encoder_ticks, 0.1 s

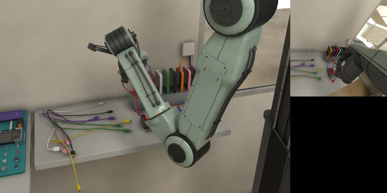R joints 42 9 132 -44 -108 49, 320 -403 1110, 8 -24 -97, -42 -89 18, 0, tips 23 48 129, 25 62 131, 8 54 76, -14 52 67. Torso joints 745. Camera 285 672 1612, -2 -88 -47, -100 2 -1
2527,2152,3552,1544,822,2602,0,23,48,129,25,62,131,8,54,76,-14,52,67,745

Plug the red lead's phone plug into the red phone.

2451,2171,3469,1479,808,2791,0,28,77,107,32,35,107,8,53,76,-14,51,68,745
